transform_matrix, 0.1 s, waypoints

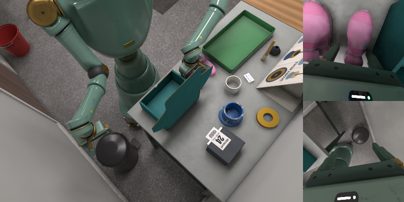R 447 -336 116, 0 0 -100, 0 -100 0, 110. L 358 204 25, 0 0 -100, 19 -98 0, 80. Base. Camera 821 -149 1053, -39 10 -91, 50 86 -13
right matrix: 1.000 0.000 0.000 0.447 0.000 -1.000 0.000 -0.336 0.000 0.000 -1.000 0.116; gripper: 0.110
left matrix: 0.982 0.191 -0.001 0.358 0.191 -0.982 0.004 0.204 0.000 -0.004 -1.000 0.025; gripper: 0.080
base: 0.000 0.000 0.000

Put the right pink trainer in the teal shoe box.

right matrix: 1.000 0.001 0.000 0.446 0.001 -1.000 0.000 -0.337 0.000 0.000 -1.000 0.116
left matrix: 0.982 0.191 0.000 0.358 0.191 -0.982 0.003 0.204 0.000 -0.003 -1.000 0.025; gripper: 0.030
